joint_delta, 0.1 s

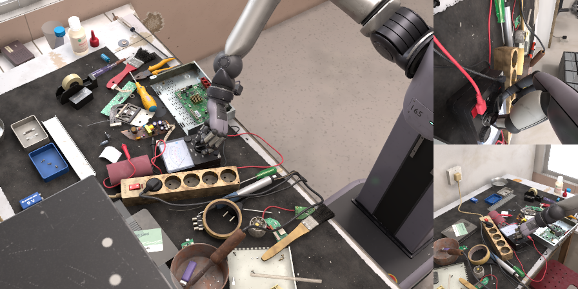R joints 150 65 -5 106 12 -15 -153, 499 -310 47, 59 -16 -79, 26 97 0, 17, tips 13 18 104, 13 60 105, 5 37 60, -8 34 54. Torso joints 670. Camera 938 275 997, -39 -47 -79, -80 59 4

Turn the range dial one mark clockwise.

R506503498515508534508485t501508498i501492498m500500497r500500498
